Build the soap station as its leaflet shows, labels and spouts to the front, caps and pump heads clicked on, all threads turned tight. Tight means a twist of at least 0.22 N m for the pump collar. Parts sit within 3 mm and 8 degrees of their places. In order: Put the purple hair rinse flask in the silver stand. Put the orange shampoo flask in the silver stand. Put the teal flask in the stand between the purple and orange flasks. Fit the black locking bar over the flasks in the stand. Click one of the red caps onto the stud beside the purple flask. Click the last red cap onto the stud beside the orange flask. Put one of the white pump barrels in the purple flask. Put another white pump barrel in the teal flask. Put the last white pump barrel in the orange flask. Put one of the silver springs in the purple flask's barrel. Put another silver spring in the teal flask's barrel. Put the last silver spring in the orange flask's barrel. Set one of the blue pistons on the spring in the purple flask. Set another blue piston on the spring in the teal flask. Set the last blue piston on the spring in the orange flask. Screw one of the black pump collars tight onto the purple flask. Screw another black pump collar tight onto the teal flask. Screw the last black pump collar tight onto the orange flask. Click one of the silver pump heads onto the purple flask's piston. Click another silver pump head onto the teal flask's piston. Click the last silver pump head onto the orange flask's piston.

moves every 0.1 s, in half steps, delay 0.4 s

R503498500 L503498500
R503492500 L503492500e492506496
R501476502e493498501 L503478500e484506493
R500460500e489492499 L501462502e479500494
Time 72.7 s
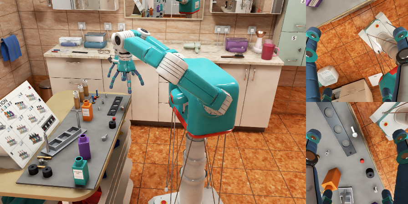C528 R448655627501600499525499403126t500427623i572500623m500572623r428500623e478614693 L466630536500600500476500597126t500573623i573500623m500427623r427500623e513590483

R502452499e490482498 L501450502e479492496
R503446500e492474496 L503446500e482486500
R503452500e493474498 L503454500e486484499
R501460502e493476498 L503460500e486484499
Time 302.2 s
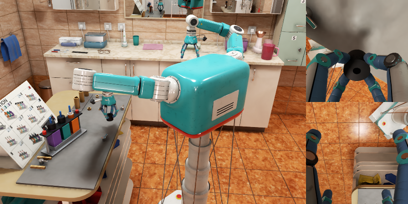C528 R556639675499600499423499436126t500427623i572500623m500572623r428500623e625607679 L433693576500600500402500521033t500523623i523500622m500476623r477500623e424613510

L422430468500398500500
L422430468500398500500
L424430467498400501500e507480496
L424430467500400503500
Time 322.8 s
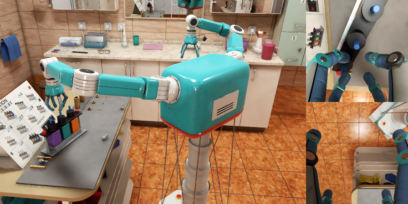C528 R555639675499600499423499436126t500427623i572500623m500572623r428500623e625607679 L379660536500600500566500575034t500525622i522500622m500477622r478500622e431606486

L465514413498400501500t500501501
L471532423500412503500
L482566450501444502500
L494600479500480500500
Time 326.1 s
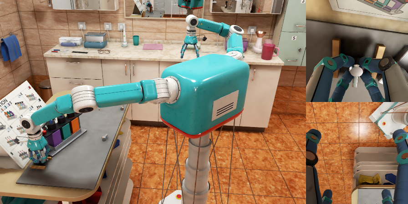C528 R555639675499600499423499436126t500427623i572500623m500572623r428500623e625607679 L364708500501600500427500568016t500514622i514500622m500485622r485500622e428625488

L509408526500426500500
L511430535500404500500
L512440540500394500500
L513442538500390500500
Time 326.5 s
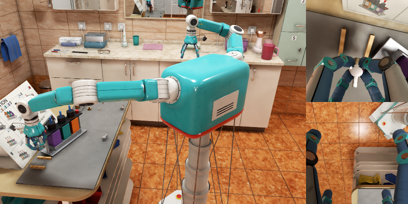C528 R555639675499600499423499436126t500427623i572500623m500572623r428500623e625607679 L364688501500600500420500560015t500514622i514500622m500485622r485500622e430616484

L513440538500390500500
L513440538500390500500e500480510
L512440540500390500500
L512440540500390500500
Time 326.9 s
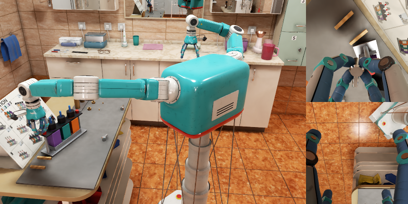C528 R555639675499600499423499436126t500427623i572500623m500572623r428500623e625607679 L366673509500600500400500493015t500514622i514500622m500485622r485500622e432610482

L513442538500390500500
L513442538500390500500
L513448538500390500500
L512464537500396500500
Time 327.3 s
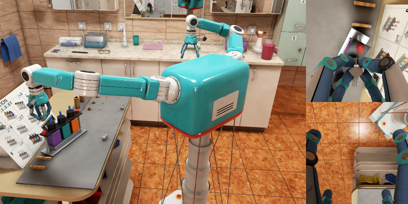C528 R556639675499600499423499436126t500427623i572500623m500572623r428500623e625607679 L369660518500600501438500422015t500514622i514500622m500485622r485500622e433606484

L508518522500434500500
L504566507500472500500
L500572497
L500550497500498500500
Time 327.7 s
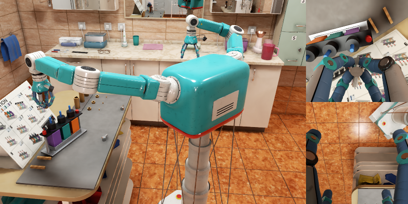C528 R556639675499600499423499436126t500427623i572500623m500572623r428500623e625607679 L372649526500600500515500401015t500514622i514500622m500485622r485500622e432603487

L503522500
hold
hold
hold
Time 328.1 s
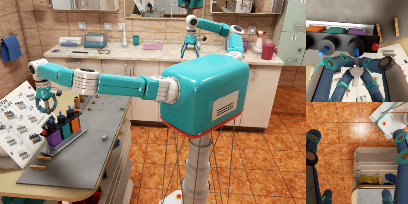C528 R555639675499600499423499436126t500427623i572500623m500572623r428500623e625607679 L372661528500600500536500407015t500514622i514500622m500485622r485500622e431605487

L500500497500498500500
L502504496500496500500
L502506499500496500500
L502508499
L502512499
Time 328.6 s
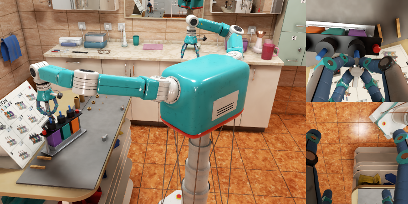C528 R555639675499600499423499436126t500427623i572500623m500572623r428500623e625607679 L372663528500600500536500407015t500514622i514500622m500485622r485500622e431606487

L502516499
L500510497
L500506497
hold
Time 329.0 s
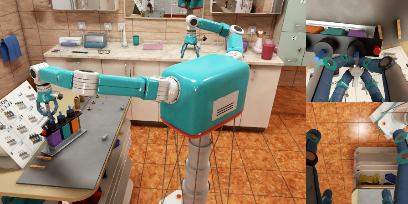C528 R555639675499600499423499436126t500427623i572500623m500572623r428500623e625607679 L372664528500600500538500408015t500514622i514500622m500485622r485500622e431606487

hold
L502510499t500481488i473500481m500527482r527500482
L500516497t500479486i470500478m500530479r530500479e500496503
L500518497i469500477m500531478r530500478
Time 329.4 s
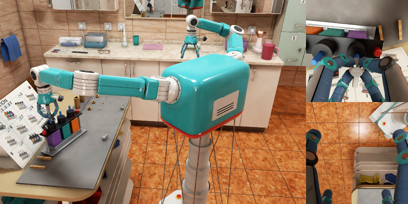C528 R556639675499600499423499436126t500427623i572500623m500572623r428500623e625607679 L372666528500600500538500408015t500514622i514500622m500485622r485500622e431607487

L500520497t500479486
L500522497
L500516497
L500516497
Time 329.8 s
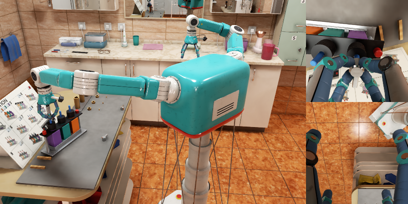C528 R556639675499600499423499436126t500427623i572500623m500572623r428500623e625607679 L373667528500600500538500408015t500513622i514500622m500485622r486500622e431606487

hold
hold
hold
L500510497
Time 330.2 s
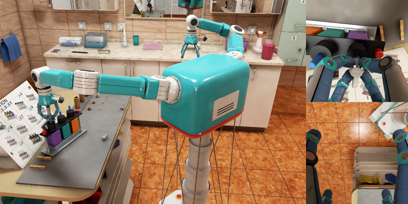C528 R556639675499600499423499436126t500427623i572500623m500572623r428500623e625607679 L373668528500600501538501408015t500513622i514500622m500485622r486500622e431606487

L500504497
L500502497
L500500497t500483490i476500485m500525485r524500485
Lt500494497i491500496m500509496r509500496
Lt500501500i501500500m500499500r499500500
Lt500502500i502500500m500498500r498500500
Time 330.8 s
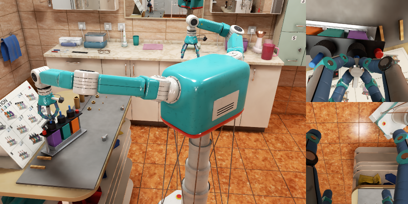C528 R556639675499600499423499436126t500427623i572500623m500572623r428500623e625607679 L373668528500600500538500408015t500513622i514500622m500485622r486500622e431606487

Lt500503500i503500500m500497500r497500500
Lt500504500i504500500m500496500r497500500
Lt500507500i506500500m500494500r494500500
hold
Lm500497501r496500501
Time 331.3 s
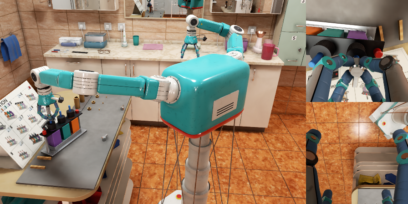C528 R556639675499600499423499436126t500427623i572500623m500572623r428500623e625607679 L372668528500600500538500408019t500515623i516500623m500483622r484500622e431606487

Li502500501
L500494500t500500501
L502482499
L503464500500502500500
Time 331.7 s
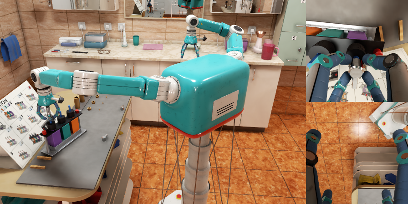C528 R555639675499600499423499436126t500427623i572500623m500572623r428500623e625607679 L372669528500600500538500408030t500522623i521500622m500478622r479500622e431606487

L515446503500510500500
L532440507500524500500t500501500i501500500m500499500r499500500
L558480517500546500500
L581528524500564500500
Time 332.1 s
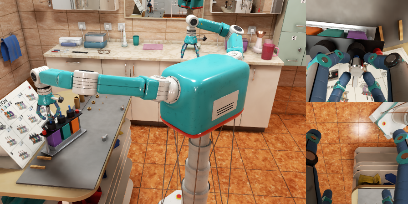C528 R555639675499600499423499436126t500427623i572500623m500572623r428500623e625607679 L372667528500600500538500408033t500523623i523500623m500477623r477500623e431606487

L591558526500570500500
L590568525502570499500
L587570524500568497500
L586570526500566497500
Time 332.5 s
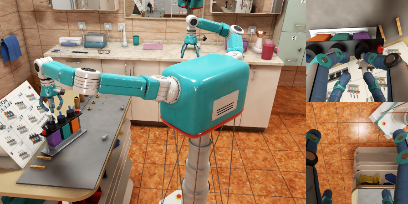C528 R556639675499600499423499436126t500427623i572500623m500572623r428500623e625607679 L380659530500600500520500402034t500523623i523500623m500476623r476500623e434603483

L588572526502568499500
L588572526502568499500
L588570526500568500500
L584568524500566500500
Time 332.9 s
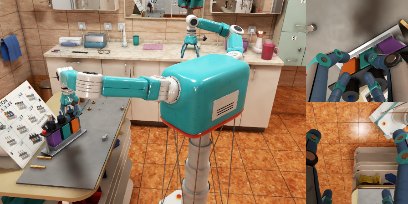C528 R556639675499600499423499436126t500427623i572500623m500572623r428500623e625607679 L399673536500600500468499405034t500524623i524500623m500476623r476500623e437604477

L576564520502560499500e480516532
L564558518502548499500e479514535
L537546511500528500500
L515536503
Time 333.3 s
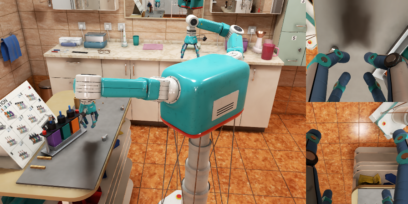C528 R556639675499600499423499436126t500427623i572500623m500572623r428500623e625607679 L418689542500600500425499434034t500524623i524500623m500476623r476500623e435607479

L502518499
hold
hold
hold
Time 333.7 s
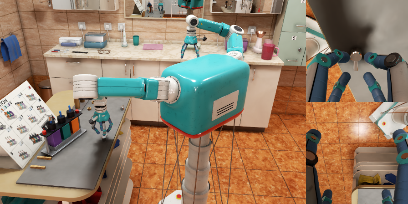C528 R556639675499600499423499436126t500427623i572500623m500572623r428500623e625607679 L431702546500600500407500464034t500524623i524500623m500476623r476500623e431610486

L500508497500502500500
L500520497
L500524497
L500520497t500495500i495500500m500505500r505500500
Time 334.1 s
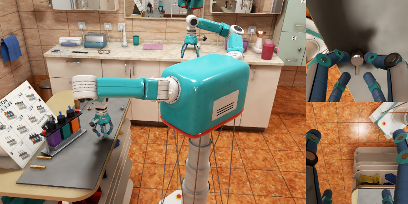C528 R556639675499600499423499436126t500427623i572500623m500572623r428500623e625607679 L431705546500600500407500464034t500524623i524500623m500476623r476500623e430611487

L500512497t500494500i494500500m500506500r506500500
L502504499t500494500
Lt500494500i494500500m500506500r506500500
Lt500494500i494500500m500506500r506500500
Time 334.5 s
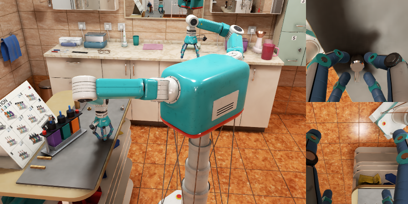C528 R555639675499600499423499436126t500427623i572500623m500572623r428500623e625607679 L431709546500600500406500465034t500524623i524500623m500476623r476500623e429613488

Lt500494500i494500500m500506500r506500500
Lt500499499i494500499m500501499r501500499
Lt500494497i493500496m500508496r508500496
Lt500488493i483500490m500518490r518500490
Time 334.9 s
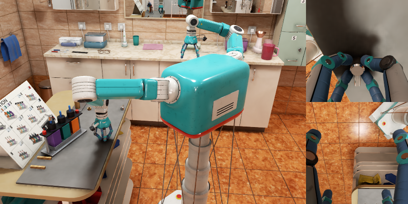C528 R555639675499600499423499436126t500427623i572500623m500572623r428500623e625607679 L431710546500600500406500465020t500516624i517500624m500482624r482500624e429614488

L500496500t500481489i476500484m500526484r526500484
L500482500t500481489i475500484m500527483r527500483
L500460500
L499434498500498500500
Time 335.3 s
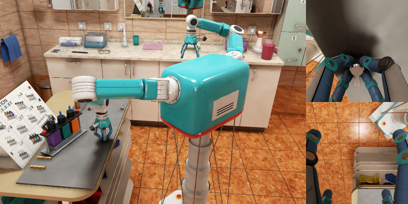C528 R555639675499600499423499436126t500427623i572500623m500572623r428500623e625607679 L431710546500600500406500465017t500515624i515500624m500484624r484500624e429614488

L492412499500492500500
L473400499500478500500
L453394497500460500500
L429406496500438500500
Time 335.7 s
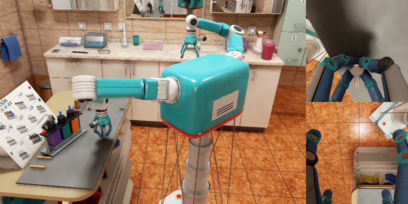C528 R555639675499600499423499436126t500427623i572500623m500572623r428500623e625607679 L431705546500600500406500465015t500513623i514500623m500485623r485500623e430612487

L408418495500422500500
L398430496500414500500
L395438495500410500500
L392440495498408501500e485492533
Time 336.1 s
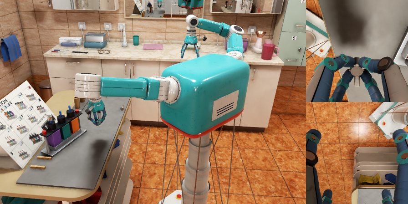C528 R556639675499600499423499436126t500427623i572500623m500572623r428500623e625607679 L423684546500600500417500445015t500513623i514500623m500485623r485500623e435606480

L394440494498408501500
L404444496500416503500
L418458495500428503500
L449488495500456503500
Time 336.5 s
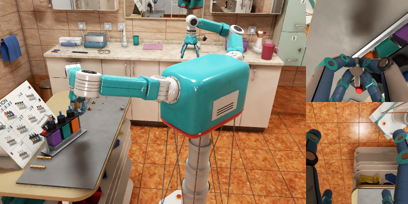C528 R555639675499600499423499436126t500427623i572500623m500572623r428500623e625607679 L401669544501600500468500405015t500513623i514500623m500485623r485500623e435604481

L479514496500480500500
L496516498
L499506498500500503500
hold
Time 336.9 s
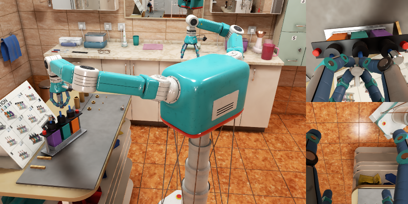C528 R555639675499600499423499436126t500427623i572500623m500572623r428500623e626607679 L381659544500600500525500403015t500513623i514500623m500485623r485500623e431604490

hold
L503500497
L503504497500502500500
L502506496
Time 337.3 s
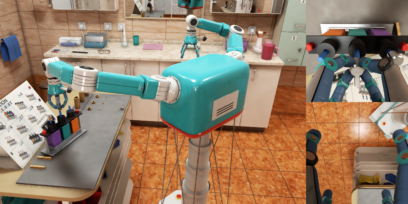C528 R555639675499600499423499436126t500427623i572500623m500572623r428500623e626607679 L380662543500600500530500405015t500513623i514500623m500485623r485500623e430604492

L502506499
L502512499
L502516499
L502510499
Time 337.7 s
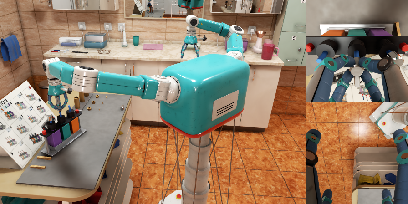C528 R555639675499600499423499436126t500427623i572500623m500572623r428500623e625607679 L380663543500600500529500404015t500513623i514500623m500485623r485500623e430605491

hold
L499504498
hold
hold
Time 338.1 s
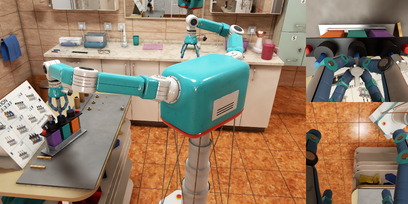C528 R556639675499600499423499436126t500427623i572500623m500572623r428500623e625607679 L380666543499600500529500404015t500513623i514500623m500485623r485500623e430605491

L502510499t500480487i472500481m499529480r529500480
L502516499t500477484i469500477m499532476r532500476
L500518497m499533476
L500520497m499533476r533500476
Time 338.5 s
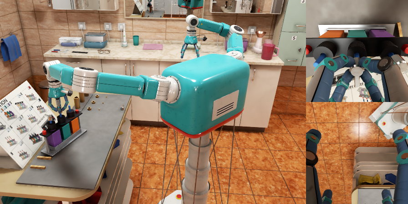C528 R556639675499600499423499436126t500427623i572500623m500572623r428500623e625607679 L380666543499600500529500404015t500513623i514500623m500485623r485500623e430605491

L499522498m499533476
L499516498
L500516497
hold
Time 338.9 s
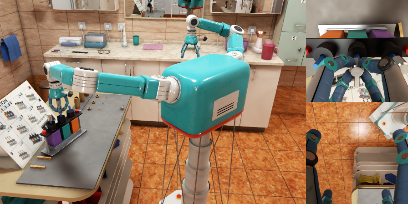C528 R556639675499600499423499436126t500427623i572500623m500572623r428500623e625607679 L380667543499600500529500404014t500513622i513500623m500485623r485500623e430606491

hold
L500510497i469500476
L500504497
L499500498
L500498497t500482489i475500483m500526483r526500483
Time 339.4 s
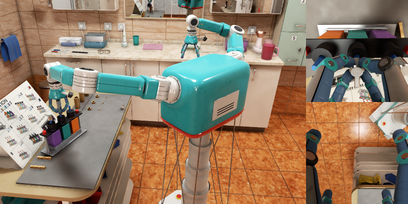C528 R556639675499600499423499436126t500427623i572500623m500572623r428500623e626607679 L380668543499600500529501404014t500513622i513500622m500485623r485500623e429606491

Lt500494497i491500496m500510496r510500496
Lt500501500i501500500m500499500r499500500
Lt500502500i502500500m500498500r498500500
Lt500503500i503500500m500497500r497500500
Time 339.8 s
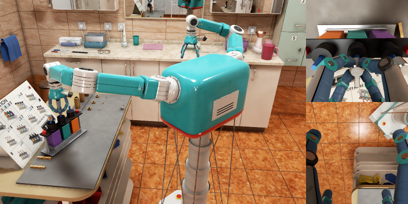C528 R556639675499600499423499436126t500427623i572500623m500572623r428500623e625607679 L380668543500600500529500404015t500513622i513500622m500485623r485500623e429606491

Lt500503500i503500500m500496500r497500500
Lt500507500i508500500m500493500r493500500
Li506500500m500495500r495500500
hold
Lm500499500
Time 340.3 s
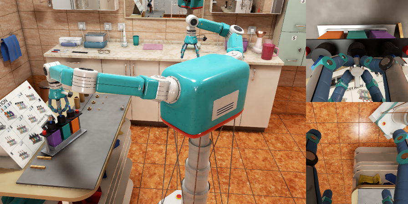C528 R555639675499600499423499436126t500427623i572500623m500572623r428500623e625607679 L380668543500600500529500404020t500516623i516500623m500482623r483500623e429606491

L500494500
L500480500
L504464505500502500500
L518452519500510500500
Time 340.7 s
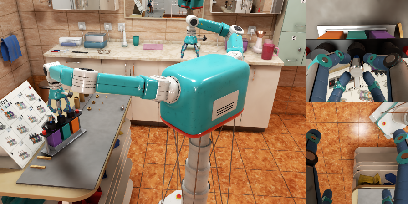C528 R555639675499600499423499436126t500427623i572500623m500572623r428500623e625607679 L380668543500600500529500404032t500522623i522500623m500477623r477500623e429606491

L534452539500520500500t500501500i501500500r499500500
L553478565500530500500e496486524
L567512585500538500500
L572528591500542500500
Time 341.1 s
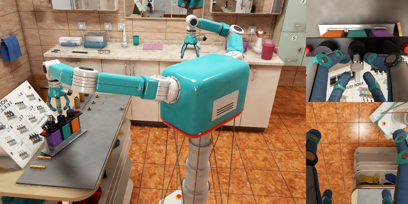C528 R555639675499600499423499436126t500427623i572500623m500572623r428500623e625607679 L380664544500600500528500404033t500523623i523500623m500477623r477500623e430605491

L573532590499542498500
L575532588500542497500
L575532591502542499500
L573530590502542499500e491506572
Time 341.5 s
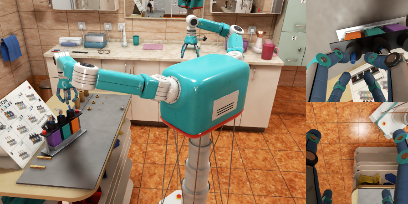C528 R556639675499600499423499436126t500427623i572500623m500572623r428500623e625607679 L391660557499600500507500400033t500524623i524500623m500477623r476500623e429603496

L573532590500544500500
L573530590501542502500
L573530590502542499500
L573530590502542499500
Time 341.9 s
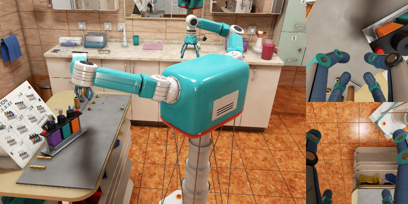C528 R555639675499600499423499436126t500427623i572500623m500572623r428500623e625607679 L406668577500600499475499403034t500524623i524500623m500477623r476500623e426605509

L573532590500542500500
L575532591500542500500
L572532588502542499500
L569546581503540500500
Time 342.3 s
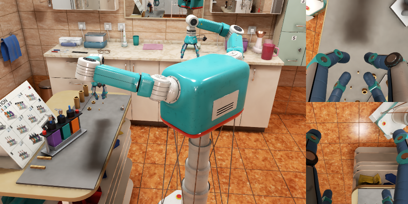C528 R555639675499600499423499436126t500427623i572500623m500572623r428500623e626607679 L422675597500600500445500416034t500524623i524500623m500477623r476500623e425608527

L561562571501534502500
L542576548500524500500
L523578525500512500500
L509564508
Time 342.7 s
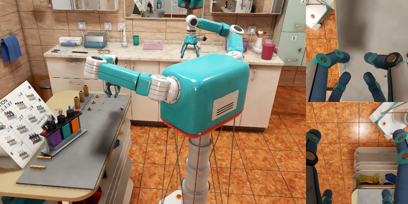C528 R555639675499600499423499436126t500427623i572500623m500572623r428500623e626607679 L438683617500600499422500438034t500524623i524500623m500477623r476500623e430614548

L503542500503502500500
L500520497
hold
hold
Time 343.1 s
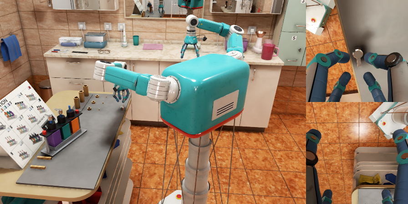C528 R556639676499600499423499436126t500427623i572500623m500572623r428500623e626607679 L447699629500600499411500454034t500524623i524500623m500477623r476500623e436624561

hold
hold
hold
hold
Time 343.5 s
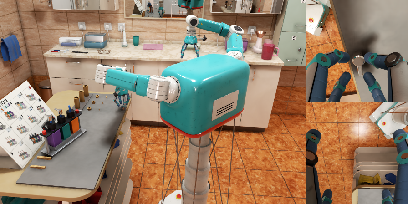C528 R555639675499600499423499436126t500427623i572500623m500572623r428500623e626607679 L447705629500600500411500454034t500524623i524500623m500477623r476500623e437628562

L502496499
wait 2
L499508498
L496518498500502500500
L496524498
L499522498t500496500i496500500m500504500r505500500
L502512499t500495500i495500500m500505500r506500500
